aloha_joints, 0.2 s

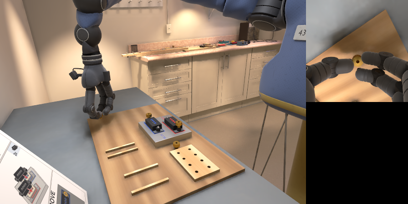R joints 119 44 -126 111 -69 13 -84, 727 -300 53, 1 0 -100, -55 -83 0, 6, tips 0 -17 159, 15 16 161, -15 8 159. Torso joints 607. Camera 749 333 319, -30 -89 -36, -94 34 -6
[2.078, 0.768, -2.195, 1.933, -1.209, 0.229, -1.463, 0.04, 0.000, -0.017, 0.159, 0.015, 0.016, 0.161, -0.015, 0.008, 0.159, 0.607]

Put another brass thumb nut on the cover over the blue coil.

[2.116, 0.748, -2.204, 2.015, -1.186, 0.241, -1.690, 0.00, 0.000, -0.014, 0.158, 0.015, 0.011, 0.159, -0.015, 0.008, 0.159, 0.607]
